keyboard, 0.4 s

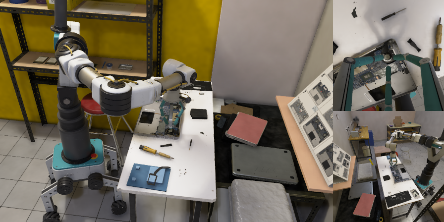R 54 868 1084, 1 100 0, -90 1 -44, 29, tips 0 -21 199, 18 10 199, -18 10 199. Camera 1668, 2 59 81, 100 -4 0

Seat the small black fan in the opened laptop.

> z6 thumb 0 -4 1 index 4 2 1 middle -4 2 1
